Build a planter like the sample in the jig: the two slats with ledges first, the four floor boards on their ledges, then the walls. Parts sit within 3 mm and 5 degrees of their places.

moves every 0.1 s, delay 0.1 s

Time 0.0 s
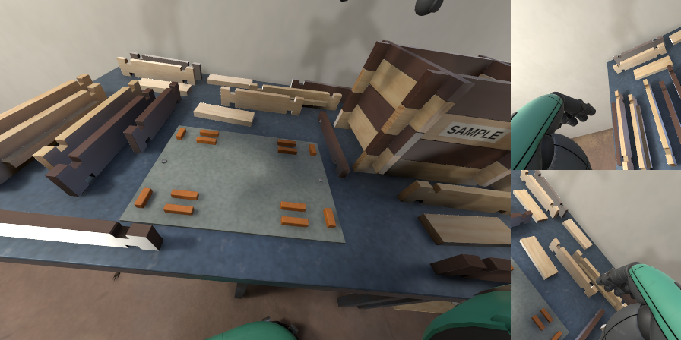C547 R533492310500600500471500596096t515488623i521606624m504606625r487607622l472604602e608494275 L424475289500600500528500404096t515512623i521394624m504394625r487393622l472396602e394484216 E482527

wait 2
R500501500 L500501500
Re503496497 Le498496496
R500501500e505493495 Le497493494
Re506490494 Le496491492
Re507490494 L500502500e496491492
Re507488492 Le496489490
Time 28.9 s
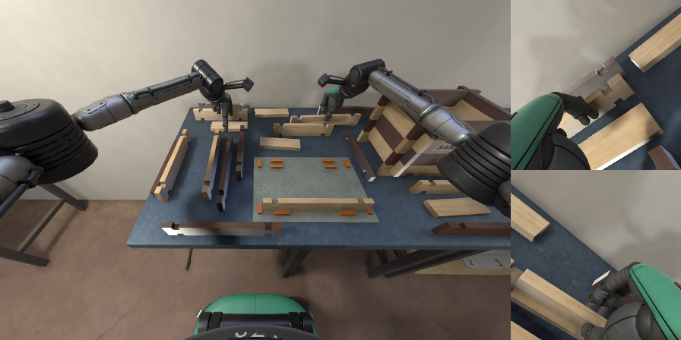C549 R570585398498600501496499600009t515535624i524558625m506558625r490541557l479538554e590539290 L477588390500600500500500400088t515505625i523402625m506402626r490460566l479461559e428534295 E500541

R497471497e504486500
R489468494e506484500
R479472490500501500500e506489498
R467482482
R459490474500501500500
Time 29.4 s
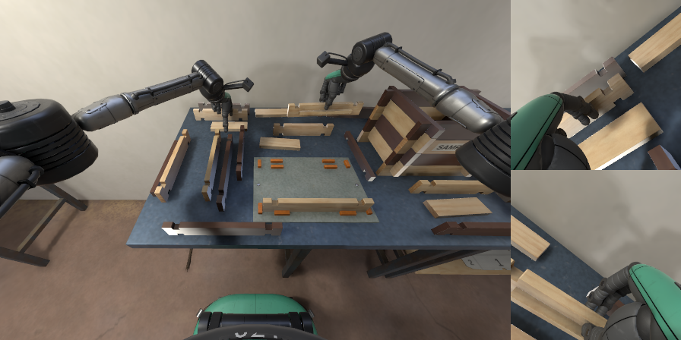C549 R564572395498600501496499600009t515535624i524558625m506558625r490541557l479538554e592534290 L477588390500600500500500400088t515505625i523402625m506402626r490460566l479461559e428534295 E500541

R458497465
R460499460500501501500
R467503454500502501500
R474508449e520504486
R482511445499501500500e523504482
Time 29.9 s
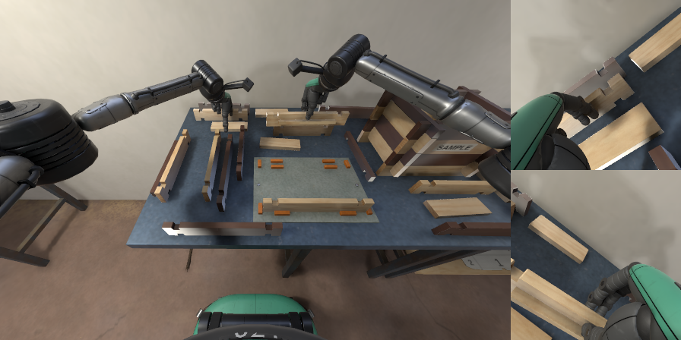C549 R544572374498600502499498600009t515535624i524558625m506558625r490541557l479538554e600537285 L477588390500600500500500400088t515505625i523402625m506402626r490460566l479461559e428534295 E500541

R489513443499501501500e523505480
R496513447499501501500e523505478
R501514454e520504479
R503514468499501500500
R503514480
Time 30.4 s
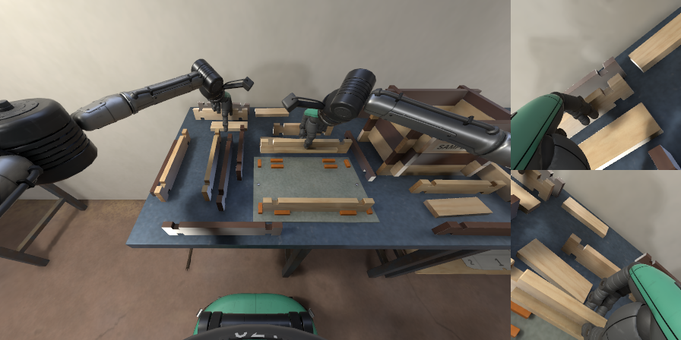C549 R540578347497600502500498600009t515535624i524558625m506558625r490541557l479538554e612539275 L477588390500600500500500400088t515505625i523402625m506402626r490460566l479461559e428534295 E500541

R501509491
R500503497
hold
hold
R501501500500499499500
R501504500500499497500
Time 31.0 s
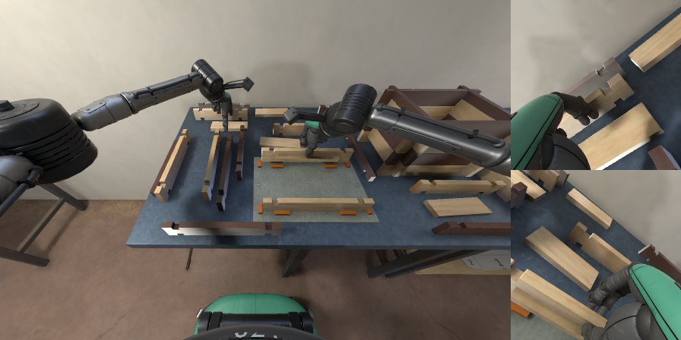C549 R541582344498600502501498600009t515535624i524558625m506558625r490541557l479538554e614540272 L477588390500600500500500400088t515505625i523402625m506402626r490460566l479461559e428534295 E500541

R501506499
R500505499
R498504500
R497503500
R498503500
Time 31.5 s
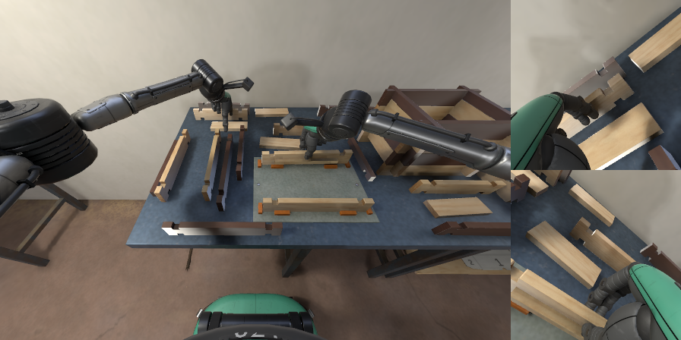C549 R541585344500600501500499600009t515535624i524558625m506558625r490541557l479538554e614541272 L477588390500600500500500400088t515505625i523402625m506402626r490460566l479461559e428534295 E500541

R500504499500500501500
R502505499500500502500
R502504499500500502500
hold
hold
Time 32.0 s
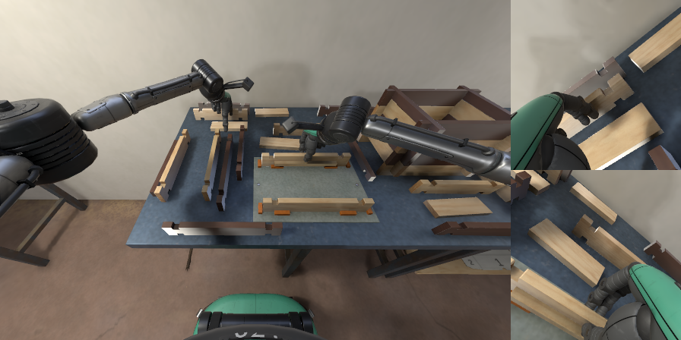C549 R541587344498600501500499600009t515535624i524558625m506558625r490541557l479538554e614542271 L477588390500600500500500400088t515505625i523402625m506402626r490460566l479461559e428534295 E500541

L500508500
L501516499
L502518499
L501513500
L500509500
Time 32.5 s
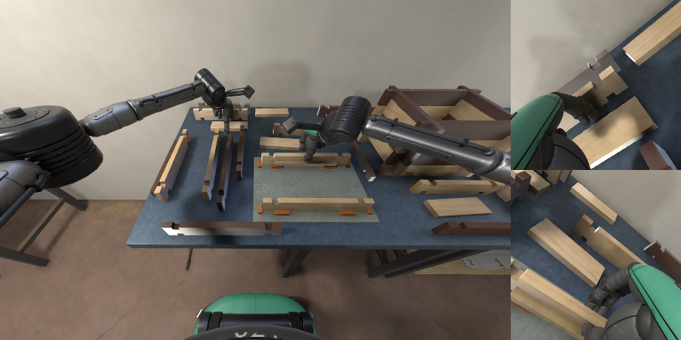C549 R541587344498600501500499600009t515535624i524558625m506558625r490541557l479538554e614542271 L478595390500600500500500400088t515505625i523402625m506402626r490460566l479461559e429537295 E500541

L499505499
L499502495
L500500491e492496498
L500500489
R500500500 L500499489
